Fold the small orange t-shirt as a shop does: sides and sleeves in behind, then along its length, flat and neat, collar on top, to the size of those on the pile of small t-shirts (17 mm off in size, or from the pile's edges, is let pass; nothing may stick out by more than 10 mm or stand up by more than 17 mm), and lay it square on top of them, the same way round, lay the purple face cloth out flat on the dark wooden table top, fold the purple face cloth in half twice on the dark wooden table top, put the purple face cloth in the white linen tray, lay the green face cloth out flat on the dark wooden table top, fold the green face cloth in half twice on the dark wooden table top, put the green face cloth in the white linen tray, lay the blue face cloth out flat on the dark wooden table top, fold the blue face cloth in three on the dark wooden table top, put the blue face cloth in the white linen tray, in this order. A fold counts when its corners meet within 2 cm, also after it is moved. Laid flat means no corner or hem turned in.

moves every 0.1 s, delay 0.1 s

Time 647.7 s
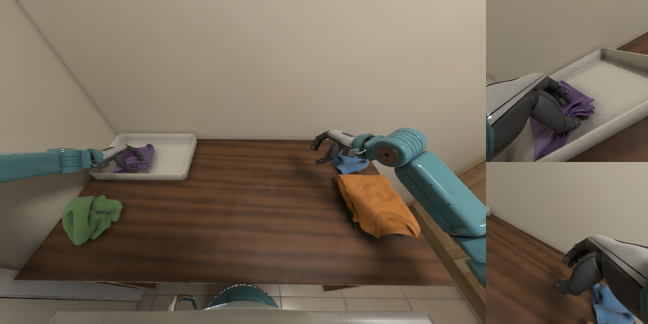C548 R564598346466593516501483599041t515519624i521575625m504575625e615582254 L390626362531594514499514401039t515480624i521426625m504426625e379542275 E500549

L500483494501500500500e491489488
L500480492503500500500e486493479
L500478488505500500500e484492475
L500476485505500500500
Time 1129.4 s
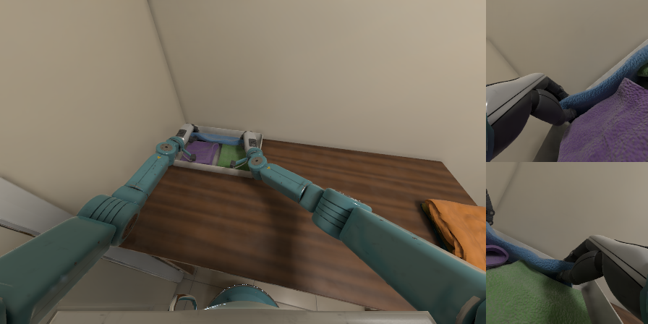C548 R500624391471569567513434574004t515536626i521554627m505555626e554585286 L445624402515575565486566427004t515462623i521443625m504444624e427587285 E500549

L499501499501500500500
hold
L501500500
hold
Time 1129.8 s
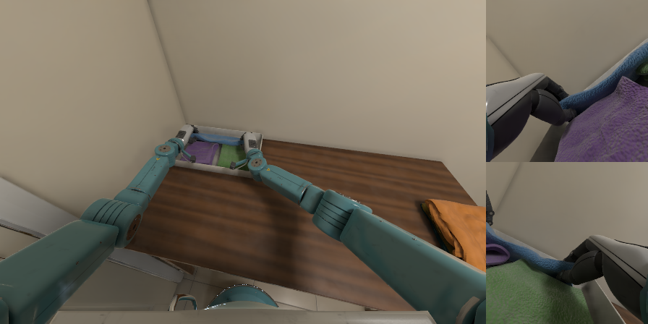C548 R500625390471568567513433573004t515536626i521554627m505555626e554586286 L445624402515574565486567427004t515462623i521443625m504444624e428588284 E500549

hold
hold
R500499501t502523491i499484493m500493496 L500499501t502485494i499511496
R500498502501500501500t501515495i499490496m500495498 L500498502499500499500t501493498i500505499m501501500
R500498503t500501498i499503498m500503499 L501498503t500503500i500497500m501496500
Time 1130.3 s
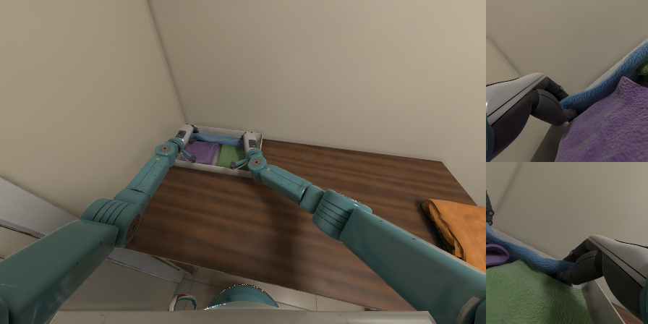C548 R500624391471568567513433573004t515536626i523554627m504556626e554585286 L445624402516574565487567427004t515463623i521443625m504444625e428588285 E500549

R500498502t500502499i498501499m500500499 L500498503t500505501i500496501m500495501
R500498501t500497499i499505499m500505500 L501497501t500509501i500492500m500492500
R501498500t500499499i500502499m500502500 L500497500t500506501i500495500m500496500
R500498500499500500500t500493499i500508499m500508500 L500497500t500507500i500494500m500494500
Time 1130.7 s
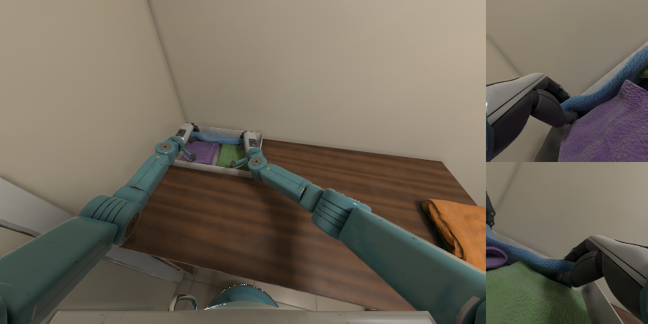C548 R501623391470567568514433573011t515534625i521559625m504560626e554585287 L445623403516575565487567427020t515470625i521436625m504436625e427587285 E500549

R500498499498500500500t500497499i500503499m500502499 L500497500499501500500t500502500i500498500m500498500
R500497498497500500500t500494500i500506500m500506500 L502497498498501500500t500505500i500495500m500495500
R500497497497500500500t500497500i500503500m500503500e505500500 L501497497497500501500t500501500i500498500m500498500e496502497
R499497497497500501500t500492501i500508501m500508501e507503501 L500496496497500501500t500505500i500495500m500494500e502509495
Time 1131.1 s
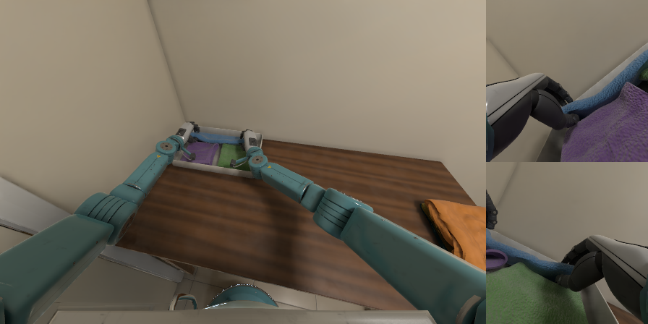C548 R501623391470569566514435575021t515529624i521565625m504565625e554586287 L446623403516576563486565426028t515474625i521432625m504432625e425586286 E500549

R500500497496500501500t500497500i500503500m500503500 L497499497495499501500t500502500i500498500m500498500
R499496498496500501500t500493500i500506500m500507500 L497495497495499501500t500506500i500494500m500494500
R499496495495500501500t500498500i500501500m500501500 L498498495495500501500t500502500i500498500m500498500
R500497495494500501500t500494500i500506500m500506500 L498498495494500501500t500505500i500496500m500496500
